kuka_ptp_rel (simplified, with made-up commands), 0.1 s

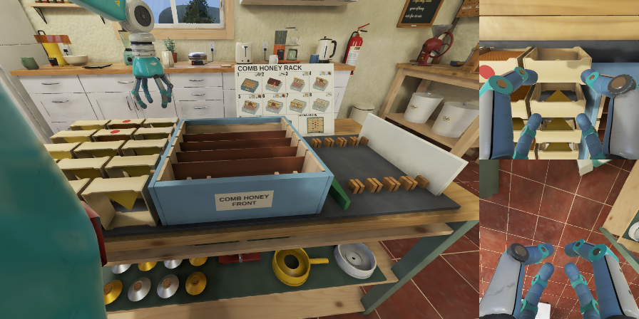R joints 53 100 -69 129 88 -68 21, 316 -424 213, 2 -2 -100, 92 38 1, 22, tips 0 -18 123, 18 0 123, 0 18 123, -18 0 123. L joints 37 97 -60 78 -75 68 -5, 351 664 186, -1 -1 -100, 99 10 -1, 69, tips 0 41 123, 41 0 123, 0 -41 123, -41 0 123. Torso joints 525. Base. Head 46 34. Camera 137 63 358, 58 59 -56, 72 -70 0

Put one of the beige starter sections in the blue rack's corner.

R: PTP_REL {A1 -0.02, A2 0.08, A3 -0.01, A4 0.02, A5 0.03, A6 0.06, A7 -0.06}
R: GRIP(22.1)
L: PTP_REL {A1 -0.29, A2 -0.79, A3 -0.55, A4 -0.98, A5 0.06, A6 -0.80, A7 -0.58}
L: GRIP(68.6)
